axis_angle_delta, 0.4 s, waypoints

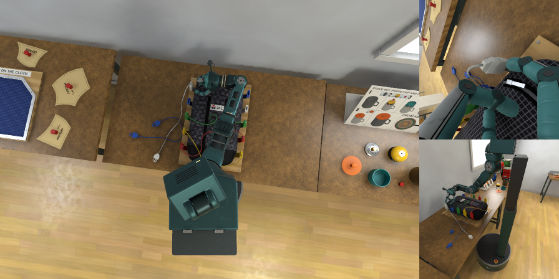R 566 58 175, 10 77 -63, -9 -62 -78, 53, tips 0 30 106, 32 19 153, -32 19 153. Base. Camera 104 -27 1524, 12 1 -99, 0 -100 -1

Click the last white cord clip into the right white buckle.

position: -0.5 -3.2 1.6; rotation: 0.02 0.44 0.90 0.1; gripper: 5.2; thumb: 0.0 0.0 0.0; index: 0.0 0.0 0.0; middle: 0.0 0.0 0.0
base: 0.0 0.0 0.0
